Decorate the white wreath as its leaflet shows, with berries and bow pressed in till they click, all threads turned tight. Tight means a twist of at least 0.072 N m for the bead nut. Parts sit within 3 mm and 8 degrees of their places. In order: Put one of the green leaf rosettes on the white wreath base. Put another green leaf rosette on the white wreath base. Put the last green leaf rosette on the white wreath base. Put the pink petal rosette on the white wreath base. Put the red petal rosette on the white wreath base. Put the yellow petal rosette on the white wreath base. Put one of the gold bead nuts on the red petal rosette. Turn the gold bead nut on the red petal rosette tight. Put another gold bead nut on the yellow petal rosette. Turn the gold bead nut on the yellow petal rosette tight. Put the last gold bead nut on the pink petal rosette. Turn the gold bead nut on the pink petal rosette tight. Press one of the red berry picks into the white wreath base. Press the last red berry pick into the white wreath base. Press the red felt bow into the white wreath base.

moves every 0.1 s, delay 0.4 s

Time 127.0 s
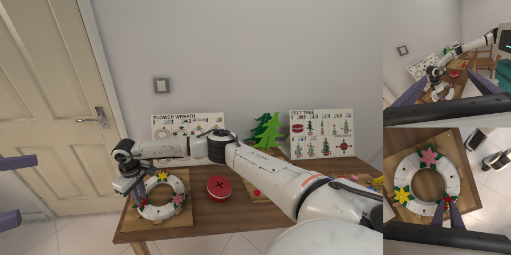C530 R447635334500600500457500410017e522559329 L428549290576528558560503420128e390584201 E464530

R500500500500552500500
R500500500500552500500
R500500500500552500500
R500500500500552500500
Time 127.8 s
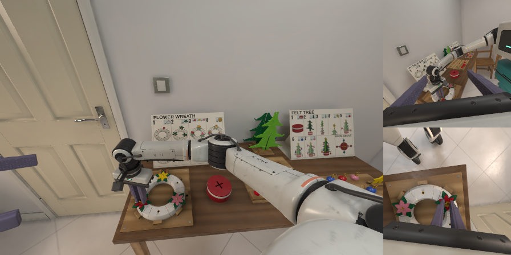C530 R447635334500600500404500529017e522564328 L428549290576528558560503420128e390584201 E464530

R500500500500552501500
R500500500500552500500
R500501500500552500500e498510496
R500501500500552500500
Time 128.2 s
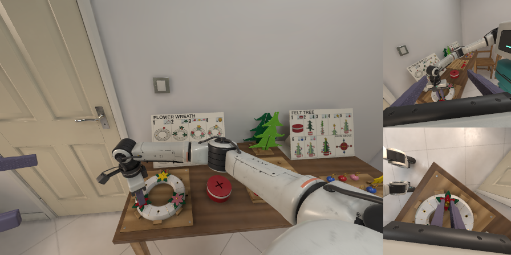C530 R448635334499600500463500593017e523566327 L428549290576528558560503420128e390584201 E464530

R500501500499552500500
R500501500499552500500
R500501500500552500500
R500501500500552500500
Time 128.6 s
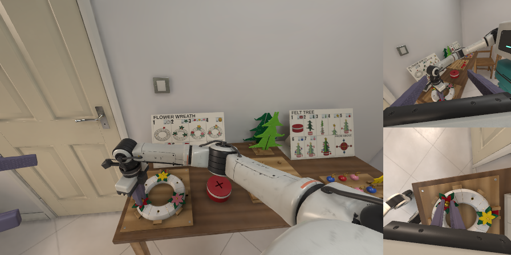C530 R447635334499600500532500595017e523569326 L428549290576528558560503420128e390584201 E464530

R500501500500551500500
R500501500500551500500
R500501500500552500500e497511493
R500501500499552500500
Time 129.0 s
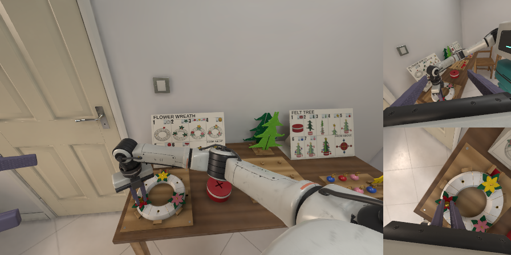C530 R447635334499600500590501544017e522572325 L428549290576528558560503420128e390584201 E464530

R500501500499552500500
R500501500500552500500
R500501500500552500500
R500501500500549500500
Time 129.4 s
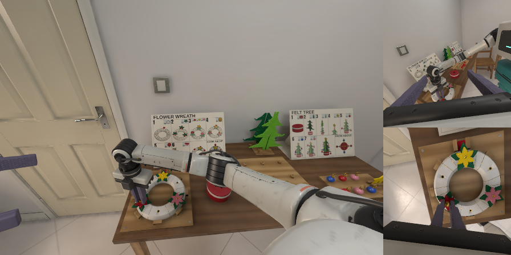C530 R447635334499600500594501467017e521576322 L428549290576528558560503420128e390584201 E464530

R500501500500530500500
R500501500499510500500
hold
hold
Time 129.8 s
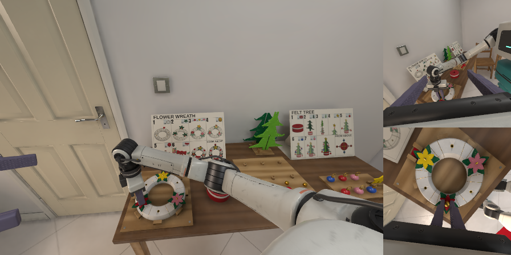C530 R447635334499600501543501410017e521579320 L428549290576528558560503420128e390584201 E464530

R500501500500499500510
R500501500500499500508
hold
hold
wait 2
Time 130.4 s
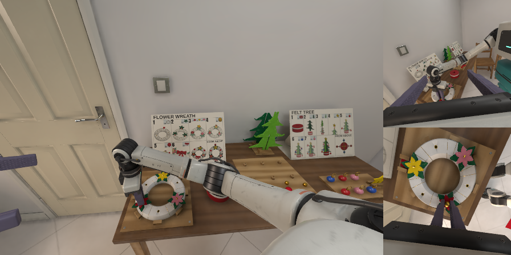C530 R447635334499600500526500403017e520581318 L428549290576528558560503420128e390584201 E464530

R500499500500488500500
R500499500500467500500
R500500500501452500500
R500500500501448500500
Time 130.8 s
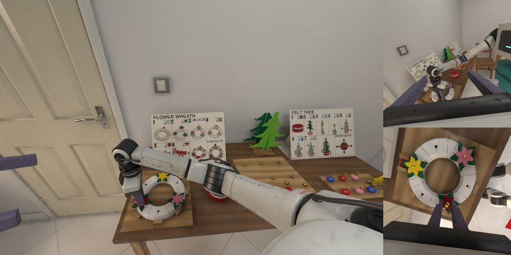C530 R447635334500600500526500404025e520581318 L428549290576528558560503420128e390584201 E464530

R500499500500447500500e502493505
R500500500500447500500
R500500500500447500500
R500499500500447500500
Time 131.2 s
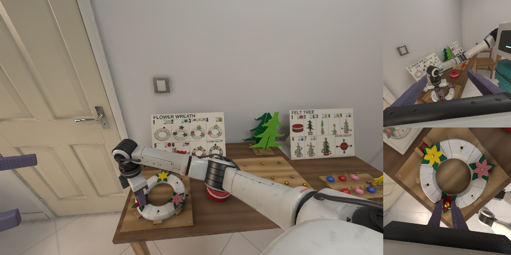C530 R447635334500600501572501431025e521578320 L428549290576528558560503420128e390584201 E464530

R500500500500447500500
R500500500500447500500
R500500500500448500500
R500499500500448500500
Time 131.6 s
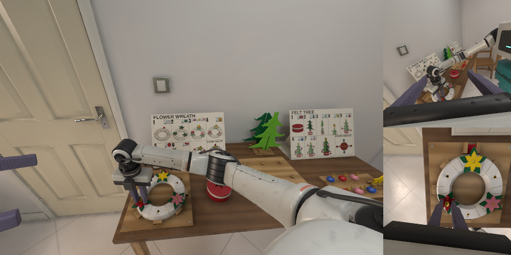C530 R447635334500600500600500504025e522575323 L428549290576528558560503420128e390584201 E464530

R499500500500447500500
R500500500500447500500
R500500500499447500500
R500499500499447500500e501497501
